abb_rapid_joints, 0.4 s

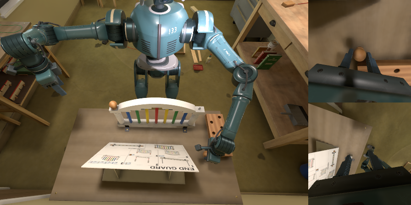R joints 106 76 -79 102 -80 115 -92, 386 -413 330, 0 0 -100, -86 -51 0, 50. L joints 87 29 -116 55 -76 66 99, 592 269 32, 1 0 -100, -97 26 -1, 38. Torso joints 424. Base. Camera 726 -16 807, -50 0 -87, -2 100 1
T_ROB_R: MoveAbsJ [105.8,76.0,-78.8,101.7,-79.8,115.1,-91.9], vmax, fine, tool0;
T_ROB_R: g_MoveTo 49.8;
T_ROB_L: MoveAbsJ [87.1,29.0,-116.0,55.1,-75.7,65.8,98.9], vmax, fine, tool0;
T_ROB_L: g_MoveTo 37.8;
Set_torso [423.7];
Set_base [0.0,0.0,0.0];

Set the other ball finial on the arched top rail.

T_ROB_R: MoveAbsJ [105.8,75.7,-78.7,102.0,-79.6,115.0,-92.6], vmax, fine, tool0;
T_ROB_R: g_MoveTo 45.8;
T_ROB_L: MoveAbsJ [88.5,29.4,-116.9,56.4,-75.0,66.0,99.4], vmax, fine, tool0;
T_ROB_L: g_MoveTo 0.1;
Set_base [-0.1,0.0,0.0];
